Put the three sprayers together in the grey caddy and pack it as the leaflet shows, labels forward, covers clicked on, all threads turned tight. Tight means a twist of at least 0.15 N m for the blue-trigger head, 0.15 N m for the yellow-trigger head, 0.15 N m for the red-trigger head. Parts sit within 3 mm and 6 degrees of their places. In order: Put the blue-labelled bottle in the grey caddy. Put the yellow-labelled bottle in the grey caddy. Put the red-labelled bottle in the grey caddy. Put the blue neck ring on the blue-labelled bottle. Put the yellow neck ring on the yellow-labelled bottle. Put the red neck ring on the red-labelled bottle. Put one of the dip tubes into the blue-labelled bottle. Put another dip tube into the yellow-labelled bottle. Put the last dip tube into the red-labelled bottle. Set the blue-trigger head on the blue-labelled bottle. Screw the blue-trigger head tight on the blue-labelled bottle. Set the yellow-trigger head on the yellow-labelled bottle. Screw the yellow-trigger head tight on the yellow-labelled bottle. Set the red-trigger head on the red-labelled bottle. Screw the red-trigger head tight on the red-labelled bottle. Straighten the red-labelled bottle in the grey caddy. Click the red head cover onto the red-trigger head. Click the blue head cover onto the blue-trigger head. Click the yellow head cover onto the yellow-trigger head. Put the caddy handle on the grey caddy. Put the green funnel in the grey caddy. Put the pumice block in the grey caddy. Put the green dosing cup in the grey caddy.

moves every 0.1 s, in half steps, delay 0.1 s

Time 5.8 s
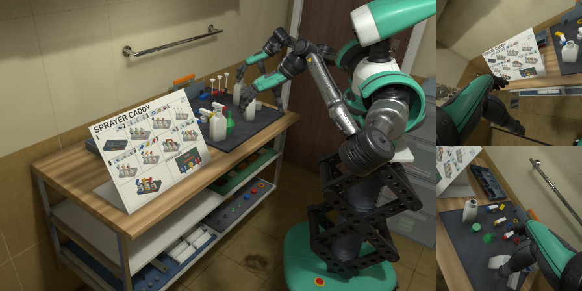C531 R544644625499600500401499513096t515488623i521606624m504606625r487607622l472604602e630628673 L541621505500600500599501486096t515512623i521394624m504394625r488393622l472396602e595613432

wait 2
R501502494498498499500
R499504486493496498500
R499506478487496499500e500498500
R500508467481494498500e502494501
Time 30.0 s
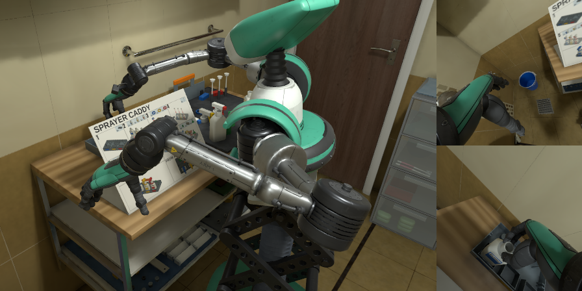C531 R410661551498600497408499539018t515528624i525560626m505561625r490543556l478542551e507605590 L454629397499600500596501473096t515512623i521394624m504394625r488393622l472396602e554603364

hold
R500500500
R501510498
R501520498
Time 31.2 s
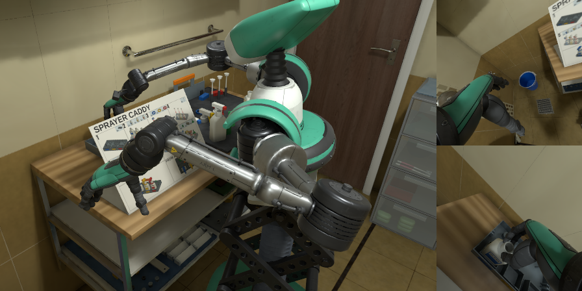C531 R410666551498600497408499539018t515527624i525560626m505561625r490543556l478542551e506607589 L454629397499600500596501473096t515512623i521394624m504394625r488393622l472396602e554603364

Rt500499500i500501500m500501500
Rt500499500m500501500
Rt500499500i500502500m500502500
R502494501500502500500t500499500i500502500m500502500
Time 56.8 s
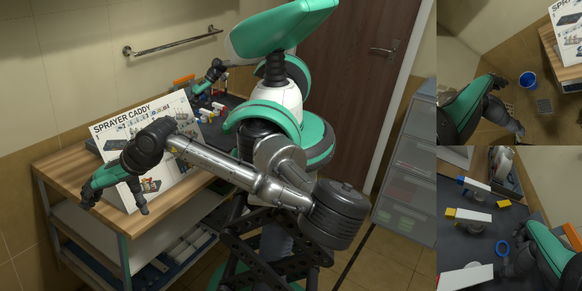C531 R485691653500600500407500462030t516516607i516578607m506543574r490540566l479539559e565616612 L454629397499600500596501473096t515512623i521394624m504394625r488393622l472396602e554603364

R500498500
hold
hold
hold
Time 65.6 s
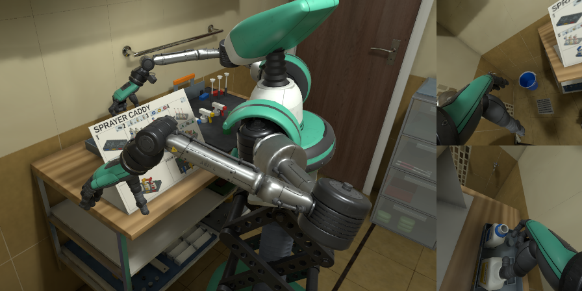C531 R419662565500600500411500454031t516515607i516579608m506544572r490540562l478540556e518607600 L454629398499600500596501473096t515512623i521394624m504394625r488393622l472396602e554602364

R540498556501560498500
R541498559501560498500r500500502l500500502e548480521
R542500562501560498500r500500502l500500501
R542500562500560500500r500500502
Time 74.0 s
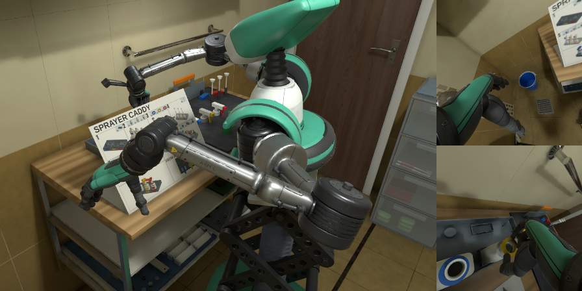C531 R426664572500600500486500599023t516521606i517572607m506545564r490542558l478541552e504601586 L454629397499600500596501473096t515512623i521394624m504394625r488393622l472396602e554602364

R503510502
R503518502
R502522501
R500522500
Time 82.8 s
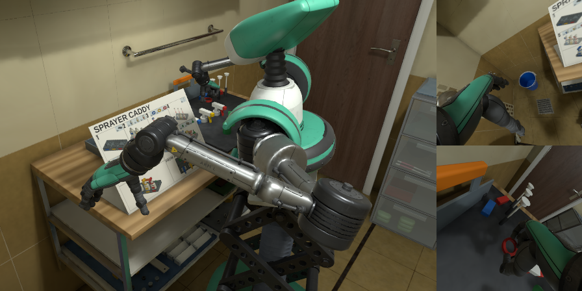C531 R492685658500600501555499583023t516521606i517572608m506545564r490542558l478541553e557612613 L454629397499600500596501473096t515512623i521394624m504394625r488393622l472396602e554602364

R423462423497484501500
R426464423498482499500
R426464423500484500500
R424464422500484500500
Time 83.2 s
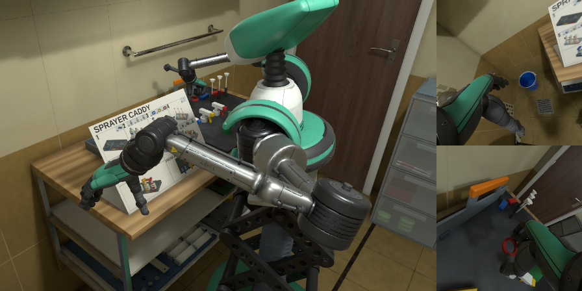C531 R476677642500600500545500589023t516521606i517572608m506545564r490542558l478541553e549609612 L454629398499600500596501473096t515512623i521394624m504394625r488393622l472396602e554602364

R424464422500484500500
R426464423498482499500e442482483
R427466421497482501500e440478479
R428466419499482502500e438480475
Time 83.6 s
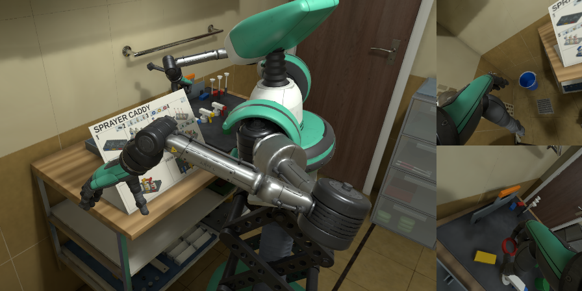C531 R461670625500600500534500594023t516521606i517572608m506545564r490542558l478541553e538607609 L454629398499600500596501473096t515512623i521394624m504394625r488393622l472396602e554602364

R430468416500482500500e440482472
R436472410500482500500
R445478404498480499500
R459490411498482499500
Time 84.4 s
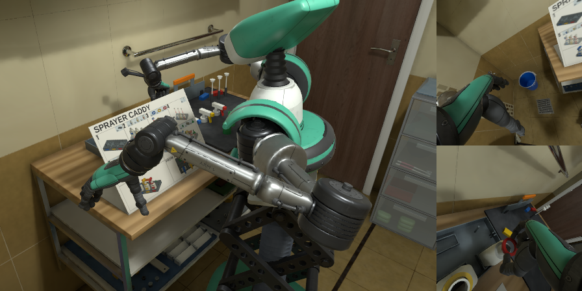C531 R442664594500600500512500599023t516521606i517572608m506545564r490542558l478541553e518603599 L454630397499600500596501473096t515512623i521394624m504394625r488393622l472396602e554602364

hold
hold
hold
hold
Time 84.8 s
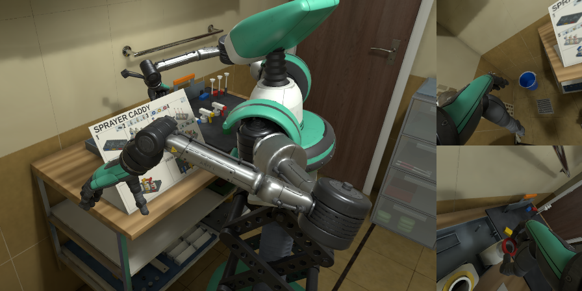C531 R442665594500600500512500599023t516521606i517572608m506545564r490542558l478541553e518604599 L454629397499600500596501473096t515512623i521394624m504394625r488393622l472396602e554602364

R500500500
R500506500
R499518497e495500497
R499528497
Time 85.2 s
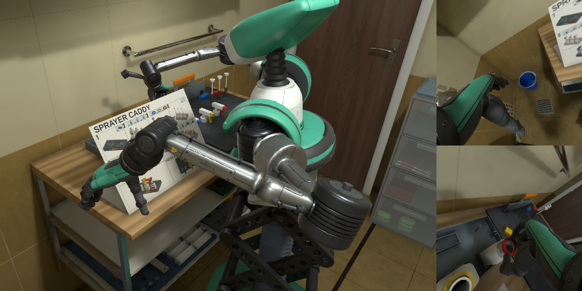C531 R442666594500600500512500599023t516521606i517572608m506545564r490542558l478541553e518604599 L454629397499600500596501473096t515512623i521394624m504394625r488393622l472396602e554602364

R501530498
R502524501
hold
hold
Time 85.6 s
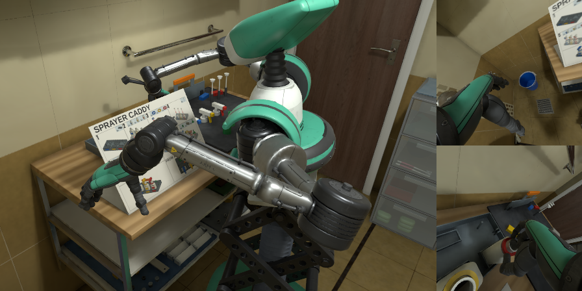C531 R442672594500600500512500599023t516521606i517572608m506545564r490542558l478541553e517605599 L454629397499600500596501473096t515512623i521394624m504394625r488393622l472396602e554602364

hold
Rt500502500i500497500
R500498500t501500500i500499500
Rt500499500i500501500
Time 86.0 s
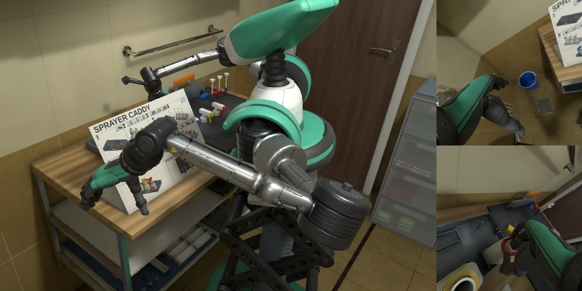C531 R442672593500600500512500599023t516521606i517573608m506545564r490542558l478541553e517605599 L454629397499600500596501473096t515512623i521394624m504394625r488393622l472396602e554602364

R500494500t499498500i500502500
R500478500t498497500i500502500
R500460500t499497500i500503499
R500450500t500496500i499504499m500499504r500500502l500500502
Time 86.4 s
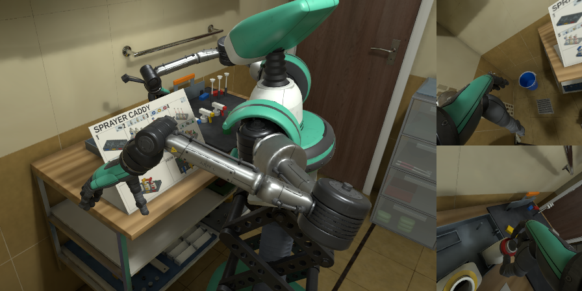C531 R442669593500600500512500599027t515518607i517575608m506545564r490542558l478541553e517605599 L454629397499600500596501473096t515512623i521394624m504394625r488393622l472396602e554602364

R500452500m500499507r500500504
R500470500m500499507r500499503l501497503
Rm500500506r500500502l501498503
R500498500r500500502l501499503
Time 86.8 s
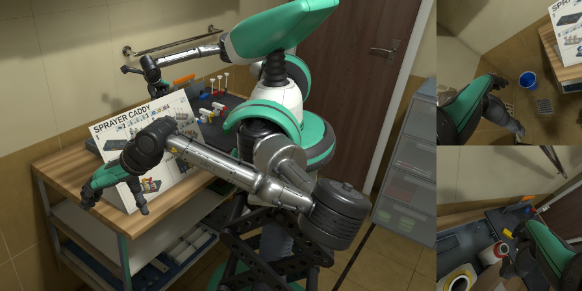C531 R442661593500600500512500599031t516516607i516578607m506543571r490541561l479539555e518602599 L454629397499600500596501473096t515512623i521394624m504394625r488393622l472396602e554602364

Rr500500502l500500502
Rm500500501r500500502l500500502
Rr500500502l500500502
Rt500500501i500501502m500500501
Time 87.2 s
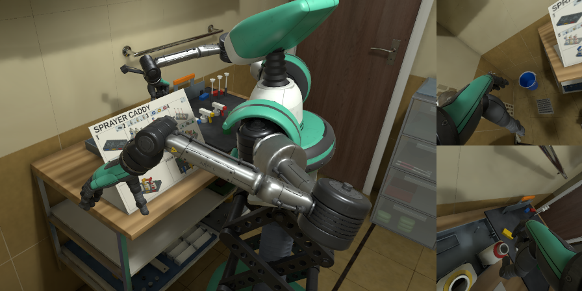C531 R442661593500600500512500599031t516516607i516579607m506544574r490541563l478539558e518602599 L454629397499600500596501473096t515512623i521394624m504394625r488393622l472396602e554602364

Rt501496508i500507510m499501512
Rt503487515i502517517m498514535
Rt498478515i505522514m499537547r500499501
Rt499478508i507517506m501557537
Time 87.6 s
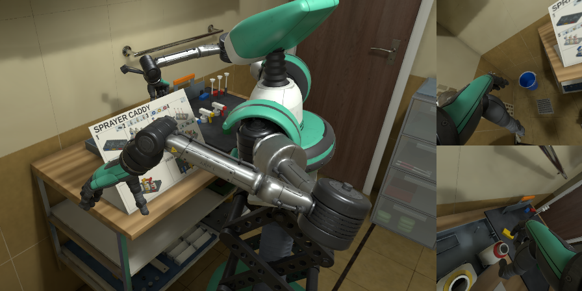C531 R442661593500600500512500599049t518507619i516593622m505549599r490541565l478539559e518602599 L454629397499600500596501473096t515512623i521394624m504394625r488393622l472396602e554602364

Ri506506501m502543517
Rt499494499i504503500m502528502r500500501
Rm500512499
Rm500507499
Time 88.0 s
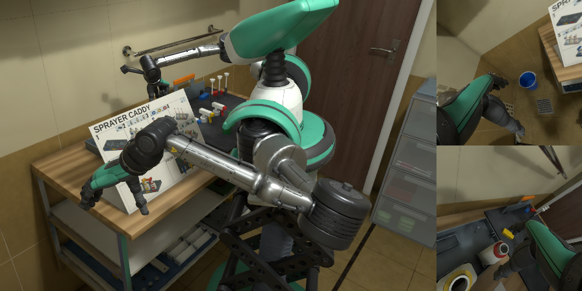C531 R442661593500600500512500599096t515489623i524605625m507602626r490540566l478539559e518602599 L454629397499600500596501473096t515512623i521394624m504394625r488393622l472396602e554602364

R506496509500498500500t500506501i500495501m500492500
R520490529500496500500t500511501i500490501m500488500e525492516
R535484553500492500500t500513501i500490500m500488500e550490529
R549478573500488500500t500512500i500494499m500489500e573494538
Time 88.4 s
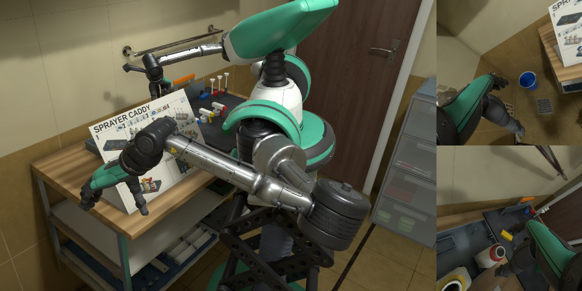C531 R444659597500600500510500599084t515497624i524596627m506596625r490540566l478539559e521601601 L454630397499600500596501473096t515512623i521394624m504394625r488393622l472396602e554602364

R558476584500488500500t500512500i500493499m500488500e586498540
R561480588500488500500t500512500i500490500m500488500
R560486589500488500500t500505500i500489500m500495500
R558492588500486500500t500504500i500491500m500495500
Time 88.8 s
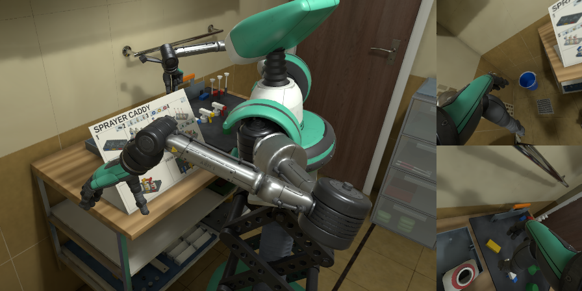C531 R456655615500600500501500600058t515511625i524585626m506582625r490540566l478539559e537601608 L454629397499600500596501473096t515512623i521394624m504394625r488393622l472396602e554602364

R560494589500486500500t500503500i500496500
R561496588500488500500i500497500m500497500
R561496588500488500500i500498500
R560498589500488500500t501511499i500493499m500494499r500500498l501501499
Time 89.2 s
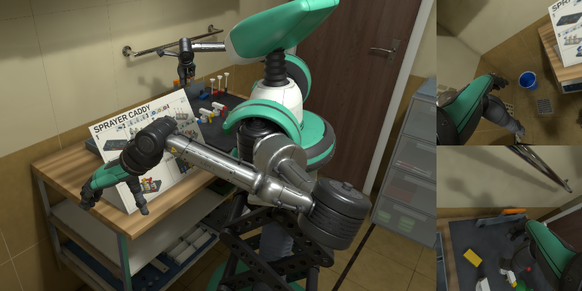C531 R468654634500600500491500600049t515514625i524579626m506578625r490540566l478539559e555605612 L454629398499600500596501473096t515512623i521394624m504394625r488393622l472396602e554602364

R561500590500488500500t500502500i500498500m500498500r500499500l501500500
R562500589500488500500t500499500i500501500m500501500r500500501
R561498588500488500500r500500501l500500501
R561500588500488500500i500502500
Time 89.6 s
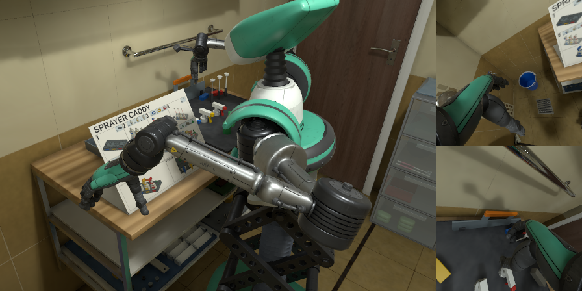C531 R481654653500600499482501598045t515517624i524576626m506577625r490540566l479539559e569610612 L454629397499600500596501473096t515512623i521394624m504394625r488393622l472396602e554602364

R560500589502490501500
R560500589502490501500
R560498589500488500500
R561500588500488500500e513510494
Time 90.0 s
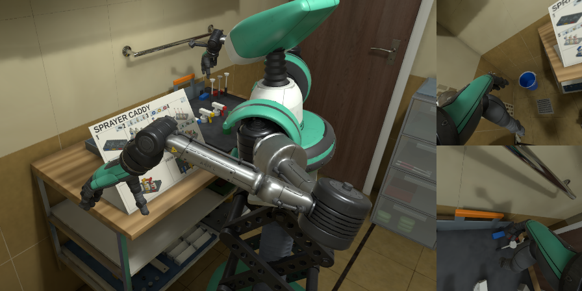C531 R493654672500600499474501597047t515516624i524577625m506578625r490540566l479539560e577612611 L454629397499600500596501473096t515512623i521394624m504394625r488393622l472396602e554602364

R561500588502488501500e507508497
R561500588502488501500e498502499
R560500589502488501500e486494503
R560506589500488500500
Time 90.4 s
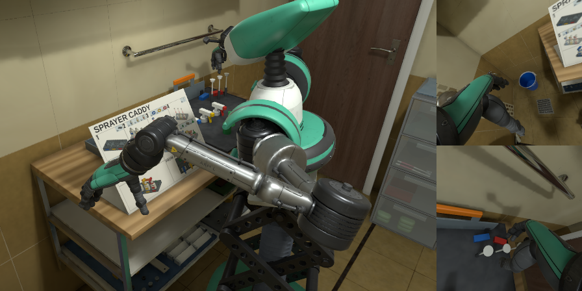C531 R506654691500600499466501594047t515516624i524577625m506578625r490540566l479539560e578613610 L454629397499600500596501473096t515512623i521394624m504394625r488393622l472396602e554603364

R552510580500490500500
R537514561502492501500
R523516538
R509514515
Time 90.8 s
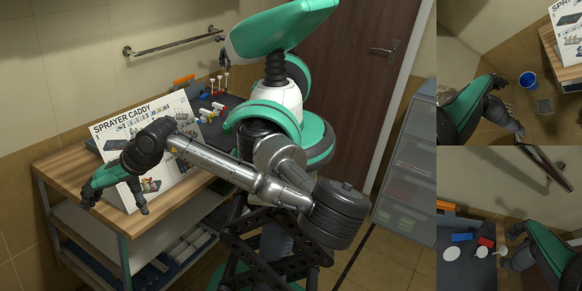C531 R516656706500600499459501591047t515516624i524577625m506578625r490540566l479539560e572611612 L454629398499600500596501473096t515512623i521394624m504394625r488393622l472396602e554602364

R502508504
hold
hold
hold
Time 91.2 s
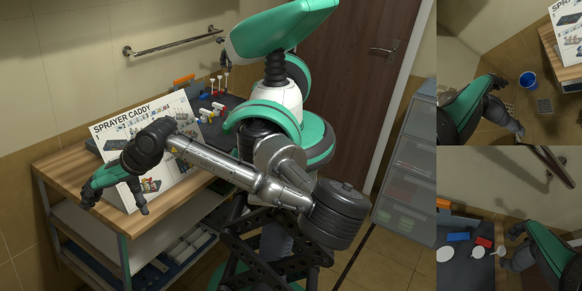C531 R517658707500600500459500591047t515516624i524577625m506578625r490540566l479539560e570611612 L454629397499600500596501473096t515512623i521394624m504394625r488393622l472396602e554602364

hold
hold
hold
hold
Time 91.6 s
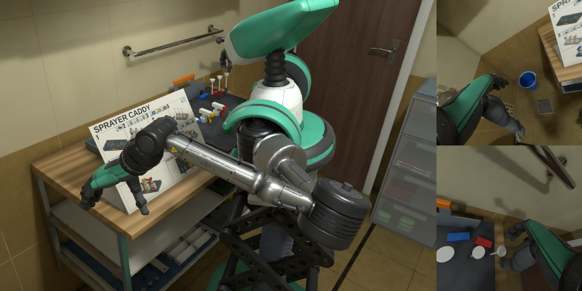C531 R517658707500600500459500591047t515516624i524577625m506578625r490540566l479539560e570611612 L454629397499600500596501473096t515512623i521394624m504394625r488393622l472396602e554602364

R499508497t500506500i500495500m500495500
R500520496
R502528497i500495500m500495500
R503530499500498500500t500508499i500496499m500496499r500500499l500500499
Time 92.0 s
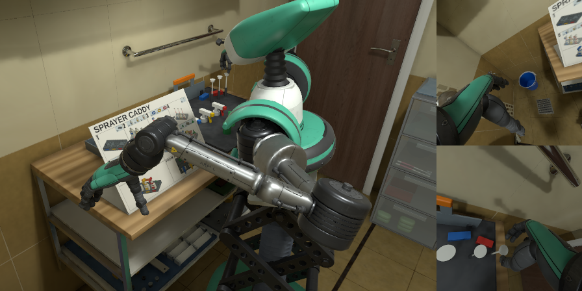C531 R517661706500600500459500591038t515520625i524573625m506574625r490540566l479539560e571611612 L454629397499600500596501473096t515512623i521394624m504394625r488393622l472396602e554602364

R503526499t500501500i500499500m500499500r500500499l500499500
R500520500r500499500l500499500
R500510500r500500501l501500500
Rl500501500
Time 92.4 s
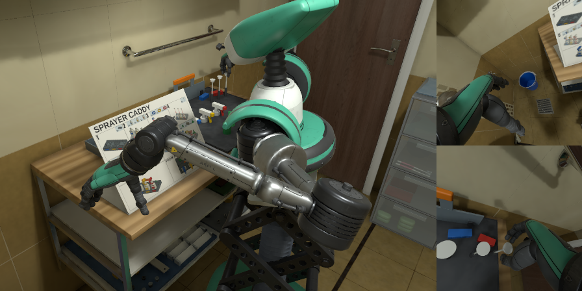C531 R517666706500600500458500591034t515523624i524572625m506572625r490540566l478538560e571612612 L454629398499600500596501473096t515512623i521394624m504394625r488393622l472396602e554602364

hold
hold
Rt500506500i500494500m500494500
Rt500511500i500488500m500489500
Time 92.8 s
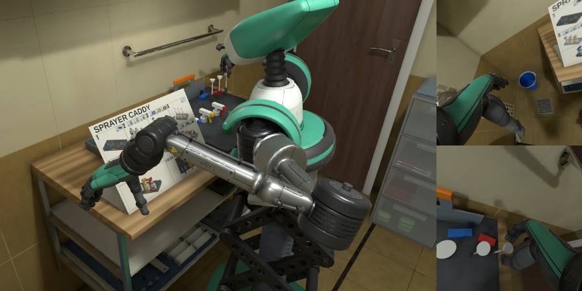C531 R517666706500600500459500591035t515522624i524572625m506572625r490540567l478539560e571612612 L454629397499600500596501473096t515512623i521394624m504394625r488393622l472396602e554602364

Rt500512500i500488500m500488500
Rt500504499i500498499m500498499r500500499
Rt501508497i499497498m500497498r500500497l501500498
Rt501514495i499495498m500495497
